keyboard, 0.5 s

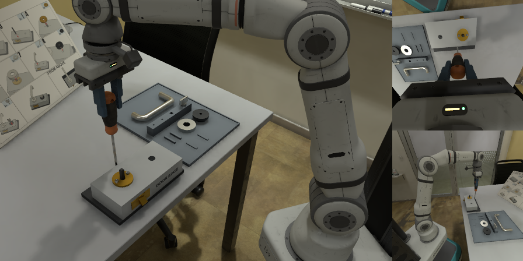R -155 468 655, 1 100 -1, -61 0 -79, 31. Base. Camera 691, 3 62 78, 100 -5 0

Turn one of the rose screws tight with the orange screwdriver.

> d8 r23 w3 q31 x10
